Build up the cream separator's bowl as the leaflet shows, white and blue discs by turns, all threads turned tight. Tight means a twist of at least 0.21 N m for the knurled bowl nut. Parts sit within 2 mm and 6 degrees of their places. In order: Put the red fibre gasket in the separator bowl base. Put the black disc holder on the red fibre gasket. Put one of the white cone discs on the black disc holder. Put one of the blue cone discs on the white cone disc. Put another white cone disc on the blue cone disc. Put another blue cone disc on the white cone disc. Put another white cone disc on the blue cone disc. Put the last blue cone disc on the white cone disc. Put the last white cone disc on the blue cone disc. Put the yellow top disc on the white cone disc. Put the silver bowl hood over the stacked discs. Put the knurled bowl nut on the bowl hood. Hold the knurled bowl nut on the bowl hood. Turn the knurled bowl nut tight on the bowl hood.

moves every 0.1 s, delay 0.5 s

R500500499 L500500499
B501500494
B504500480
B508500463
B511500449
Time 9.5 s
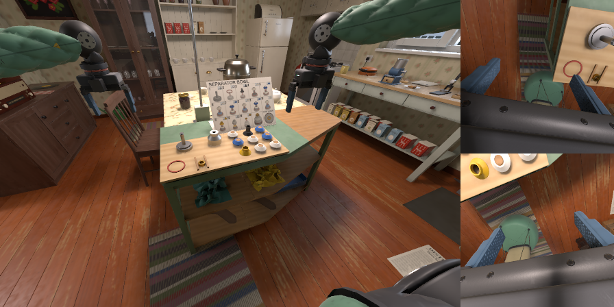C538 R567556386500600500597500523110e658479300 L396560388500600500597500523110e327524284

L501501500 B512499443
B512499443
B511500451
B507500467
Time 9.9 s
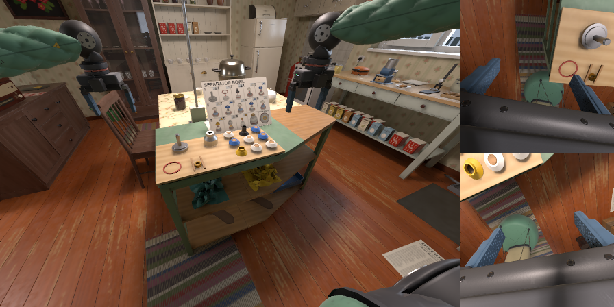C538 R568556386500600500597500523110e658479301 L396560388500600500597500523110e327524284

hold
hold
hold
hold
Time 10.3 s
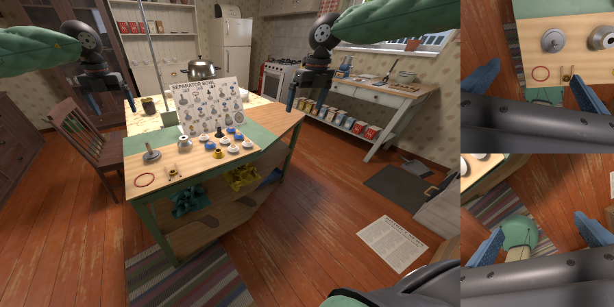C538 R567556386500600500597500523110e657480300 L396560388500600499597500523110e326524284

hold
hold
hold
L500502497500500500497
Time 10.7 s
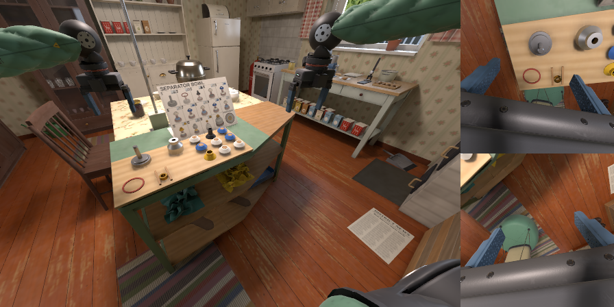C538 R567556386500600500597500523110e658480300 L396560388500600500597500523110e327524284

L503510487
L507520475500500500491
L510528464
L512533457500500500495e486512478
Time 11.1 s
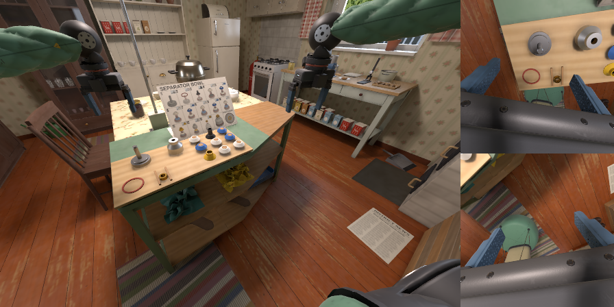C538 R567556386500600500597500523110e658480300 L396560388500600500597500523110e327524284

L513535454
L513535456500500500494
L512539460
L511543464500500499500e491518485
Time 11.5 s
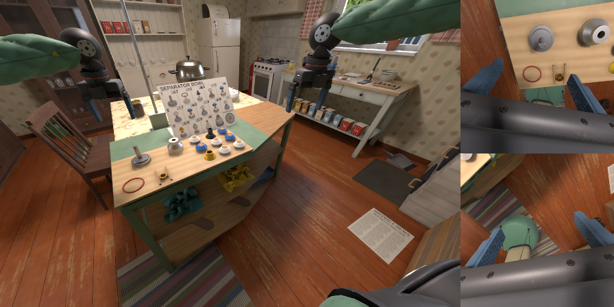C538 R567556386500600500597500523110e658480300 L398567379500600500597500523101e323528279

L508549471e492518487
L506552479e495517493
L504546488e497518499
L502535495e499513502
